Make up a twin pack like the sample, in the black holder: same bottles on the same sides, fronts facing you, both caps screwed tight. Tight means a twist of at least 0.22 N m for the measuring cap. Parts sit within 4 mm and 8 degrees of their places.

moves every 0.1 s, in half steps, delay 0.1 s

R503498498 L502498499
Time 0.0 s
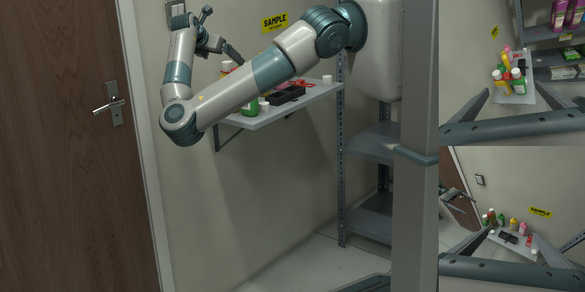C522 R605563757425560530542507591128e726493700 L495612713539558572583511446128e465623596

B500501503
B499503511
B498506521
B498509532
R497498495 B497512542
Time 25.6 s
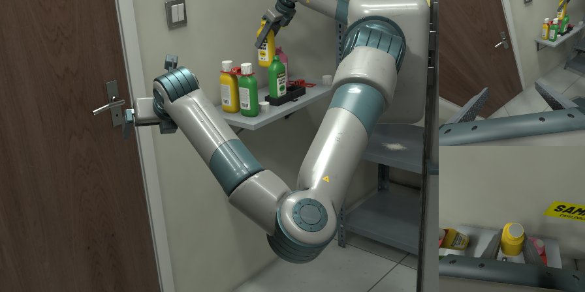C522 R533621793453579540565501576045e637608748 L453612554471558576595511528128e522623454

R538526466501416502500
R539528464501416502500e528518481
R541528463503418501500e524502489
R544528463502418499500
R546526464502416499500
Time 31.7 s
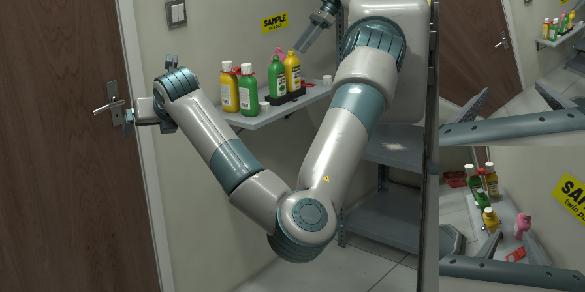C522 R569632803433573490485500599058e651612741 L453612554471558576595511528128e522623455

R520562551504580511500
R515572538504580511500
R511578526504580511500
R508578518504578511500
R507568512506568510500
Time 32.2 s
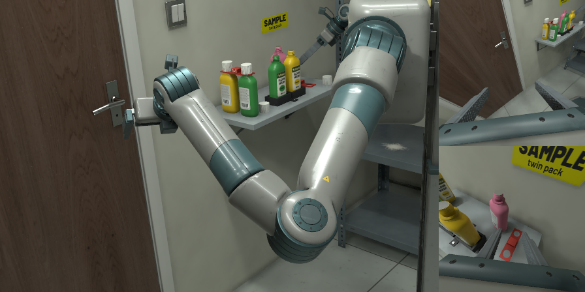C522 R572647813434568531542500591055e658629727 L453612554471558576595511528128e522623455

R506554506505554509500
R504532502504534507500
hold
hold
hold
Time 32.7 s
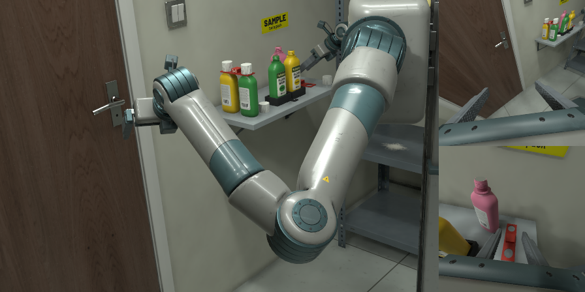C522 R573656815443564551567500575055e658642716 L453612554471558576595511528128e522623455

hold
hold
R497516502
R491534508
R487546510
R486548512
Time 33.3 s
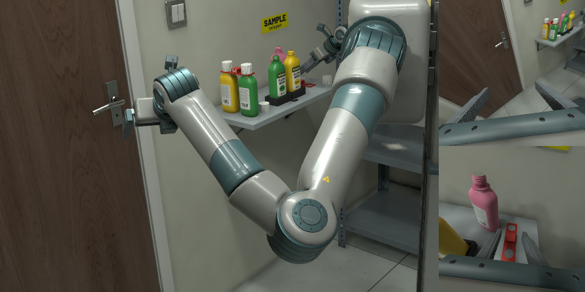C522 R572659816443564551567500574055e658643716 L453612553471558576595511528128e522623455

R489542509
R492534507
R496520505
hold
R500502500
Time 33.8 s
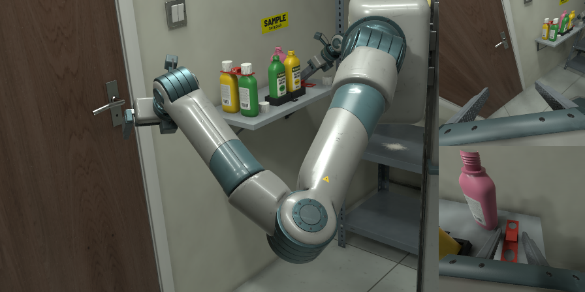C522 R569667817443564551567500574055e655645715 L453612554471558576595511528128e522623455

hold
hold
R502498499500500500460
R502498499500500500460
R502498499500500500460
R502498499500500500471
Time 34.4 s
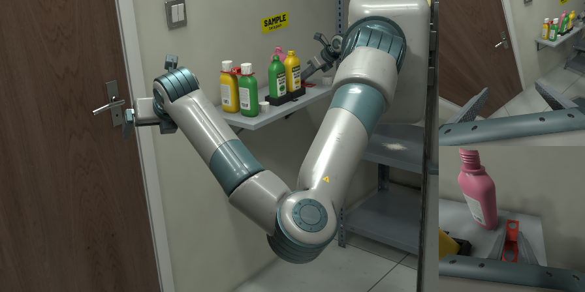C522 R569667818443564551567500574029e655646716 L453612554471558576595511528128e522623455

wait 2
R502484499
R502458499
R500426500
R502396499e503466533
R502376499
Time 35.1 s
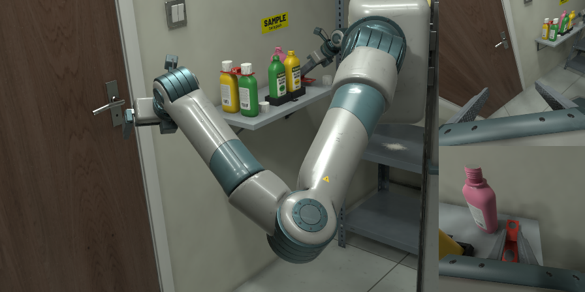C522 R569660818443564551567500574028e655644717 L453612554471558576595511528128e522623455

R501364497
R501360497
R501360497
R498360492500494500500
R492362482500484500500
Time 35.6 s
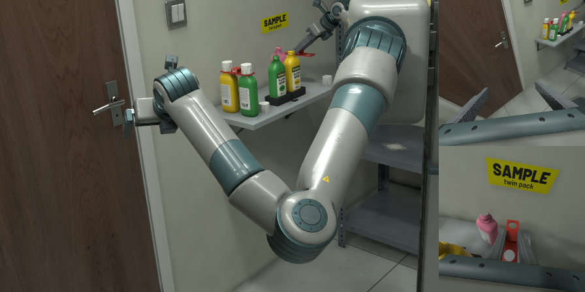C522 R569633817443564551567500574028e656633726 L453612554471558576595511528128e522623455

R482382464500466500500
R470416444500446500500
R462452425500432500500
R458478416500424500500
R459494413501420502500
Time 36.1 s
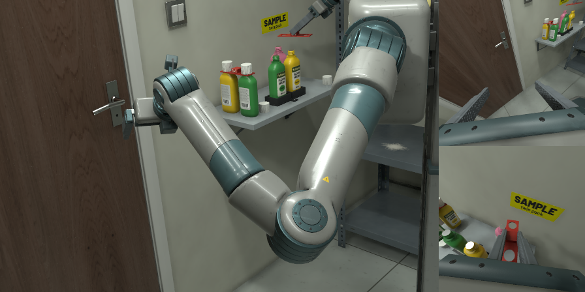C522 R564614808430565531541500591028e654622734 L453612554471558576595511528128e522623455

R461500412499418503500
R462502411499418503500
R464502410498418501500
R467502411500420500500
R470504411500420500500
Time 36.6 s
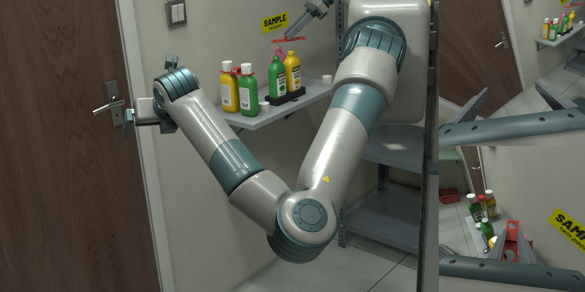C522 R556615790424564488484500599028e650618739 L453612554471558576595511528128e522623455

R472504412500420500500
R476506414500422500500
R481512428500434500500
R488522447498452501500
R494524466498470501500
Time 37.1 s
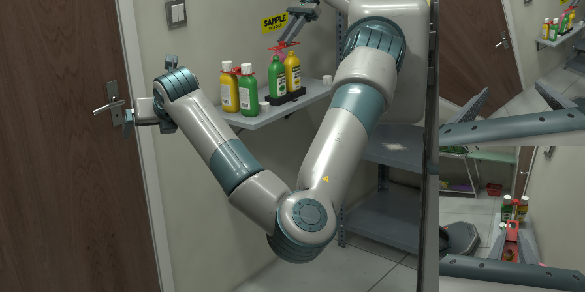C522 R550617774441564451436500577028e642608747 L453612554471558576595511528128e522623455

R499518482
hold
hold
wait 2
R502500499
R501504497503500501500
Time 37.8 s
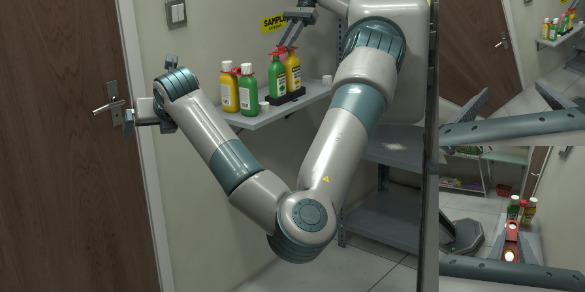C522 R550620771446564445429500571028e640606748 L453612554471558576595511528128e522623454

R501508497
R501512497
R502512499
R502514499
R502512499
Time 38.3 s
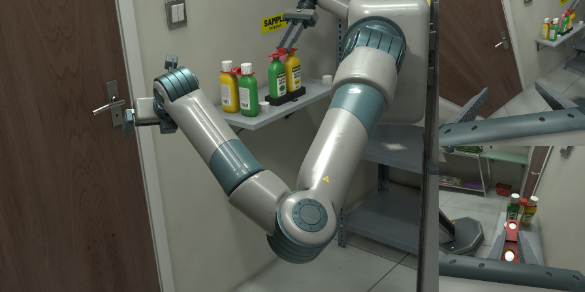C522 R549622771446564446429499571028e640607748 L453612554471558576595511528128e522623454

R501514497
R501512497
R501514497
R501512497
R501512497
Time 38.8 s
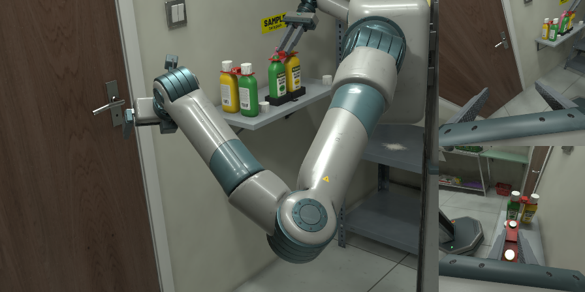C522 R549625771446564446429499571028e640609747 L453612554471558576595511528128e522623454

R502510499
hold
hold
hold
R501500497500500500525
